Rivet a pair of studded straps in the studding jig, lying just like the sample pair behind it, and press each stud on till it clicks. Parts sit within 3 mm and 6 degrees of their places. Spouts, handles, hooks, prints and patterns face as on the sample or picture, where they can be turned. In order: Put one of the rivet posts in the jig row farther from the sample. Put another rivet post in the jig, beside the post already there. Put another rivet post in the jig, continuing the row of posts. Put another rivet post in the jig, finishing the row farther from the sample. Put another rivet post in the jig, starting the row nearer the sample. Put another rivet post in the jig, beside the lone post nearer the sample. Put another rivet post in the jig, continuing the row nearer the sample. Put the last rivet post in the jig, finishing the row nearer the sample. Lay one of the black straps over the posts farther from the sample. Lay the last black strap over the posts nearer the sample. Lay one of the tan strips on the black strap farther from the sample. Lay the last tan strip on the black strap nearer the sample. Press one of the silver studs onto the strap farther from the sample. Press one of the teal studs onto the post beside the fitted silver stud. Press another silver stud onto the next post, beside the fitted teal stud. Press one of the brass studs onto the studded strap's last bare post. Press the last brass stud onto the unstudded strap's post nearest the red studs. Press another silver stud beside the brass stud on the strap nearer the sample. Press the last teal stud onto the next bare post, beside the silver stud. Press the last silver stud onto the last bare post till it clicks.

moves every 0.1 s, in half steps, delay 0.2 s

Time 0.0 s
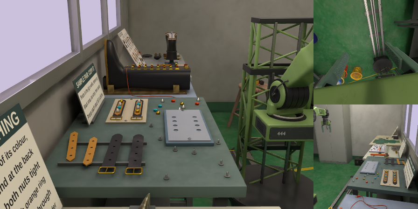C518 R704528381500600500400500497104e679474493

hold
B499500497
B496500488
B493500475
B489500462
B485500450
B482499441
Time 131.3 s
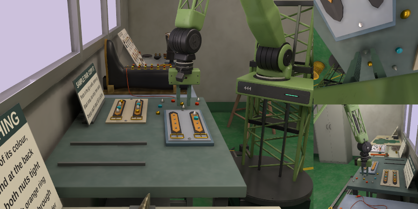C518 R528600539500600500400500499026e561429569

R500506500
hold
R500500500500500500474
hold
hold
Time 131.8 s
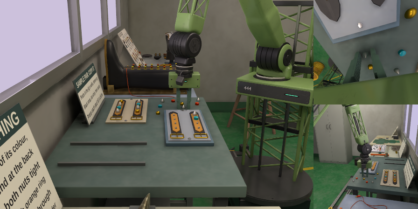C518 R528601539500600500400500499019e561430568

hold
hold
hold
hold
hold
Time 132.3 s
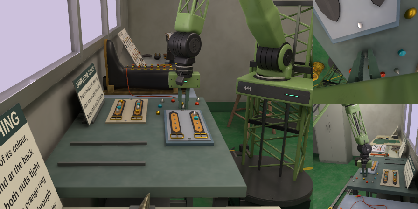C518 R528601539500600500400500499013e561430568

R500488500
R500472500
R501450494
R502440482
R507446454
R508466426
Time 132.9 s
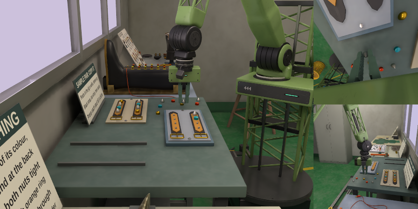C518 R528592538500600500400500499013e567425572

R512486404
R514496394
R515502388
R515502388
R514502394
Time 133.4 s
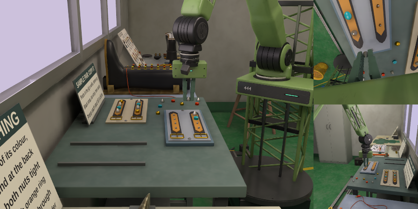C518 R532587510500600501400500499013e573427561

R513500400
R511502416
R508504434
R507506456
R502506474
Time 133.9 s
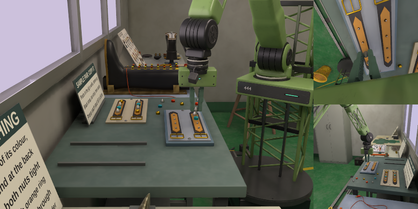C518 R535587489500600501400500499013e577434548

R501502488
hold
hold
hold
hold
hold
